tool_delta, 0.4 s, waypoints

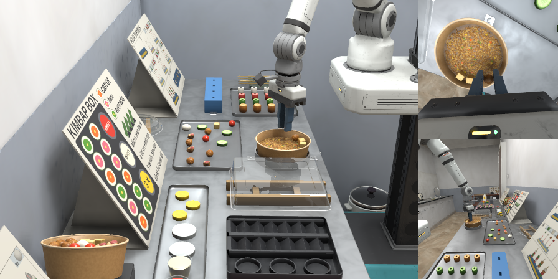R 210 580 1428, -1 100 -1, -48 0 87, 20. Base. Camera 664, 0 40 92, 100 0 0

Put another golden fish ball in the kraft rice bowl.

R500499517500500501498
